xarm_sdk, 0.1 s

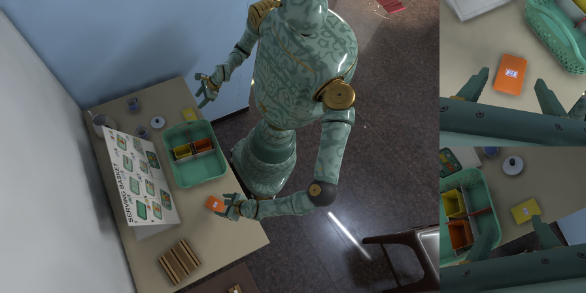R 367 -222 176, 54 -16 -83, -27 -96 0, 62. L 501 265 69, 41 -55 -73, -80 -60 0, 77. Base. Camera 658 539 1310, -21 -39 -90, -88 47 0
right.set_servo_cartesian([367.2, -221.7, 175.7, 179.7, -34.3, -15.7])
right.set_gripper_position(479)
left.set_servo_cartesian([500.8, 265.2, 69.0, -179.7, -43.4, -53.4])
left.set_gripper_position(595)
base.move(0.0, 0.0, 0.0)

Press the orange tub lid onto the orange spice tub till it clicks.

right.set_servo_cartesian([367.1, -221.7, 175.7, 179.8, -34.2, -15.7])
left.set_servo_cartesian([502.3, 269.3, 61.9, -180.0, -40.5, -57.2])
